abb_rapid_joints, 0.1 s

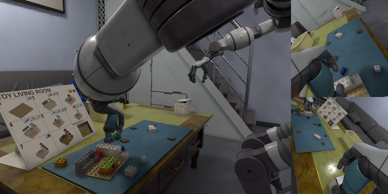R joints 80 97 -68 119 105 -34 -36, 543 -458 276, 0 0 -100, 70 71 0, 50, tips 22 23 153, 30 93 155, 6 93 154. L joints 57 67 -47 102 95 -47 -57, 594 350 87, 1 0 -100, -35 94 0, 24, tips 24 -27 133, 25 -89 136, 9 -54 93. Torso joints 289. Camera 105 865 369, 55 -82 -16, -83 -56 1
T_ROB_R: MoveAbsJ [80.4,96.7,-67.9,118.6,105.4,-34.3,-35.9], vmax, fine, tool0;
T_ROB_R: g_MoveTo 49.9;
T_ROB_R: Set_thumb [21.7,22.7,153.1];
T_ROB_R: Set_index [29.8,93.0,154.8];
T_ROB_R: Set_middle [5.9,93.0,154.4];
T_ROB_L: MoveAbsJ [56.9,67.3,-47.3,102.1,94.7,-46.8,-57.1], vmax, fine, tool0;
T_ROB_L: g_MoveTo 23.5;
T_ROB_L: Set_thumb [23.8,-27.5,133.1];
T_ROB_L: Set_index [24.8,-88.6,135.6];
T_ROB_L: Set_middle [8.6,-54.2,92.9];
Set_torso [288.6];

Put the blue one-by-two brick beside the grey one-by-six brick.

T_ROB_R: MoveAbsJ [80.4,96.7,-67.9,118.6,105.5,-34.2,-36.1], vmax, fine, tool0;
T_ROB_R: g_MoveTo 49.6;
T_ROB_R: Set_thumb [21.7,23.0,153.1];
T_ROB_R: Set_index [29.8,93.2,154.9];
T_ROB_R: Set_middle [5.8,92.9,154.4];
T_ROB_L: MoveAbsJ [61.6,62.2,-48.0,97.2,98.1,-59.6,-71.9], vmax, fine, tool0;
T_ROB_L: g_MoveTo 23.8;
T_ROB_L: Set_thumb [23.9,-26.9,132.9];
T_ROB_L: Set_index [24.3,-88.6,135.5];
T_ROB_L: Set_middle [8.6,-54.2,93.1];
